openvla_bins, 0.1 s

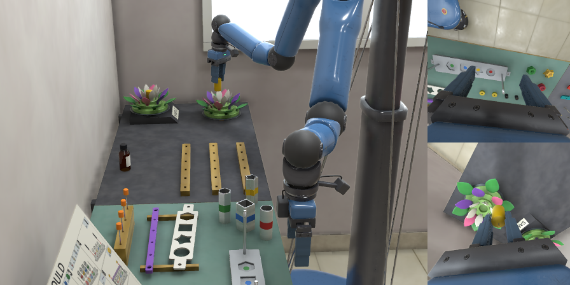R 16 -257 2400, -6 90 44, -62 32 -72, 29. L 176 217 1243, 1 92 40, 2 40 -92, 94. Base. Camera 1729, -1 -92 -40

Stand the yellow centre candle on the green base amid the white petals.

131 130 144 128 133 131 72 128 128 128 128 128 128 255 128 128 128
